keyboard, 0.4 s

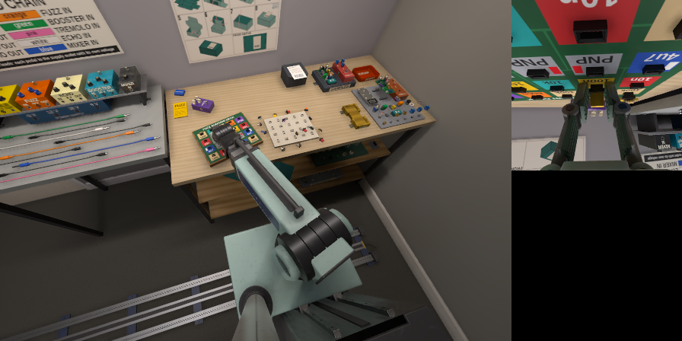R -198 741 609, -33 75 57, -86 0 -50, 20. Base. Camera 790, 0 87 49, 100 0 0

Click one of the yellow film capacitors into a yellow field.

> d1 r5 s1 x20
